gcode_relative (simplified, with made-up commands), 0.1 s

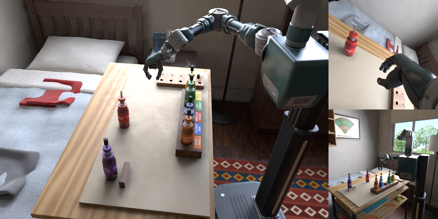R 525 -299 205, 0 0 -100, 92 -39 0, 23, tips 15 28 125, 23 65 126, 6 66 125, -10 40 66, -22 39 59. Base. Camera 630 845 934, -11 -77 -63, -99 13 2

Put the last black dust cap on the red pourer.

G91 G1 X-19.0 Y-13.6 Z-6.1 A0.2 B0.0 C-3.9 S22.9
